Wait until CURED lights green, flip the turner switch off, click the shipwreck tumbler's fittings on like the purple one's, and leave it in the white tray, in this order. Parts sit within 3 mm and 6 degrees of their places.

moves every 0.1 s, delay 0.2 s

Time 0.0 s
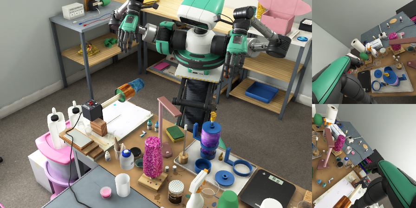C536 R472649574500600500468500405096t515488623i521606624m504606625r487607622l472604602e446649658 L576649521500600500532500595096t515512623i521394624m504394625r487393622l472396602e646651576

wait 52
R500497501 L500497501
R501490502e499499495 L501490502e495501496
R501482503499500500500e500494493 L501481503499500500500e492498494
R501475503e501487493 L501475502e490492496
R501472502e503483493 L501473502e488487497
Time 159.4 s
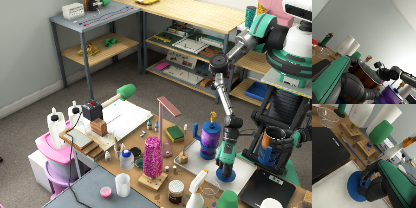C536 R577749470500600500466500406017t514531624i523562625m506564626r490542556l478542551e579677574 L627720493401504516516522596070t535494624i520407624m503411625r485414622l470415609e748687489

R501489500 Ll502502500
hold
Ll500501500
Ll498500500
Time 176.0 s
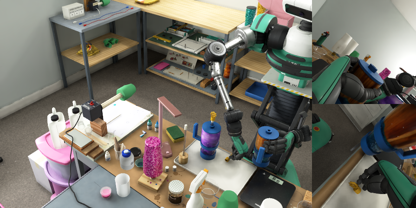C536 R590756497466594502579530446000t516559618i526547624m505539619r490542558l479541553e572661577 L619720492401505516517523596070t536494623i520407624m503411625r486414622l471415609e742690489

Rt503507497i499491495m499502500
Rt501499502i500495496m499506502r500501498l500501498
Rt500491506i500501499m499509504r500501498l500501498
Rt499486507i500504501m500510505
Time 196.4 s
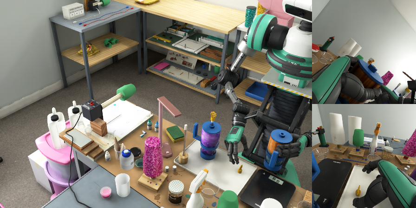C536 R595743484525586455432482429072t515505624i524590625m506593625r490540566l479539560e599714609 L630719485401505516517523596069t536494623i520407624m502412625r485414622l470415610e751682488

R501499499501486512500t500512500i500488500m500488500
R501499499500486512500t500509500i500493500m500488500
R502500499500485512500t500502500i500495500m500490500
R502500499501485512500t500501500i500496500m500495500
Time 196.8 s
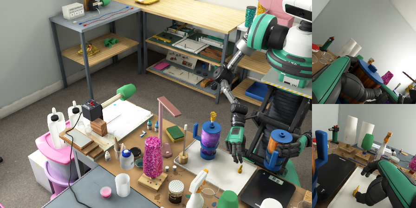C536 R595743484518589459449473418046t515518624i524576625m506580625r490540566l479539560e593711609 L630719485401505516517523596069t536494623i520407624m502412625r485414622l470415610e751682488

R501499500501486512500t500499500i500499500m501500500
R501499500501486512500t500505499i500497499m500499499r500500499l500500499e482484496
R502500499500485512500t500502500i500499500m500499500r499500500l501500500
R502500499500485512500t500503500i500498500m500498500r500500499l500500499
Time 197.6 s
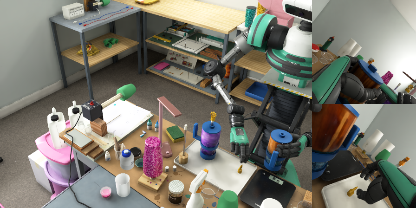C536 R596744484501594465498465406031t515524624i524570625m507570625r490540565l479539559e580699606 L630719485401505516517523596069t536494623i520407624m502412625r485414622l470415610e751682488

R501500500500486512500
R501500500501486512500
R502500500501486512500
R502500500501486512500
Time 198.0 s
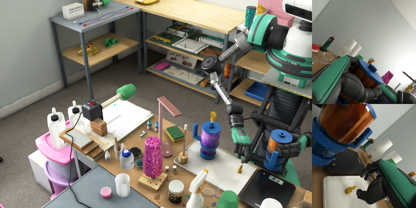C536 R596744483492593465524468408032t515523624i524570625m506570625r490540566l478539560e575693604 L630719485401505516517523596069t536494623i520407624m502412625r485414622l470415610e751682488

R502501500501485512500m500501500
R502503499501485512500 Lt492440481l501501500
R501506499501486512500
R501507499500487511500
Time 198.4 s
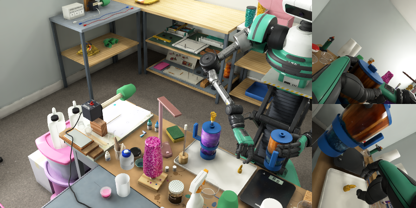C536 R596744483482591463548475416032t515523624i524570625m506570625r490540566l478539560e572686600 L630719485401505516517523596069t536494623i520407624m502412625r485414622l470415610e751682488

R502508499500488510500
R502507499501490507500e498489489
R502506499501493505500e498491491
R500503500500497503500
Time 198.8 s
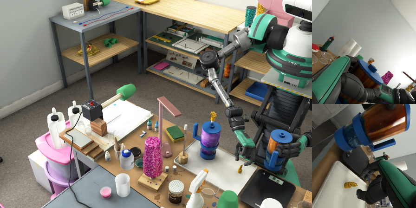C536 R596747482475588460566486426032t515523624i524570625m506571625r490540566l478539560e570682595 L630719485401505516517523596069t536494623i520407624m502412625r485414622l470415610e751682488

hold
hold
hold
hold
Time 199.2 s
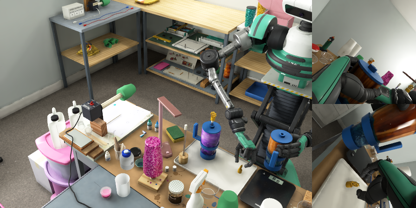C536 R596749482473587459571489431032t515523624i524570625m506571625r490540566l478539560e570680593 L630719485401505516517523596069t536494623i520407624m502412625r485414622l470415610e751682488

hold
R501500500
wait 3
R501502500t500504500i500496500m500496500
R501504500t501510498i500495499m500496499r500500499l500500499
R500507501500499500500t500501500i500499500m500499500r500500499
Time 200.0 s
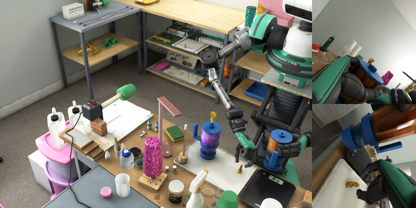C536 R597749482473587459571489431032t515523624i524570625m506571625r490540566l478539560e570680593 L630719485401505516517523596069t536494623i520407624m502412625r485414622l470415610e751682488

R500509501t500504499i500498499m500498499
R500509501t501517495i499491498m499491497r500500498l501500498
R500509500t500501500i500499500m500499500r500500501l501500500
R500507500t501513497i499494499m500494499r500500499l501500499
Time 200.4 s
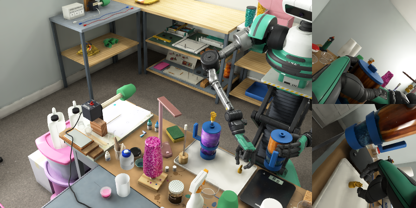C536 R597752482473587459572489431023t515529623i524567625m506567624r490540565l478539559e570680592 L630719485401505516517523596069t536494623i520407624m502412625r485414622l470415610e751682488

R500505500t499489503i501505501m500504502r500500501l500500501
R500503501i501503501r500500501l500500501
Rm500504502
Ri500502501
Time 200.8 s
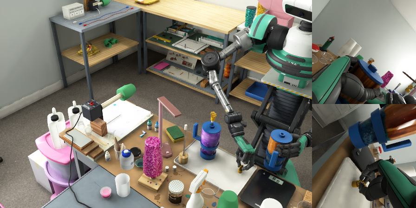C536 R597755482473587459572489431018t515532623i524565625m506565624r490540565l479539559e571682592 L630719485401505516517523596069t536494623i520407624m502412625r485414622l470415610e751682488

R500499500
Rt500503500i500498500m500497500
R501499500500503500500t500505500i500495500m500495500 Lt491440481i502541495l499500500
R502500500500506500500i500495500m500495500
R502500500500508500500t500504500i500495500m500495500
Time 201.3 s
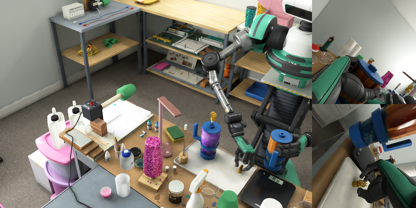C536 R597755482473587459572489431023t515528624i524566625m506566626r490540566l479539560e571682592 L630719485401505516517523596069t536494623i520407624m502412625r485414622l470415610e751682488

R501499500500509500500t500503500i500494500m500495500
R501499500500508500500t500503500i500495500m500494500
R501500500500507500500t500503501i500494500m500494500
Rt500504501i500494500m500494500
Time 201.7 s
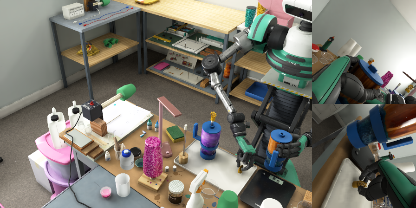C536 R597755482469587462564489424011t515533624i524560626m506559626r490540566l479539560e574688594 L630719485401505516517523596070t534494624i521407624m503411625r486414622l470415609e751682488

R500500500499502501500t500504500i500494500m500495500
Rt500506500 Lt494440481l501501500
R500499501500500500500t502517494i498492497m499493496r500500499l500500499
Rt504533484i496486493m499486491r500500497l500500497
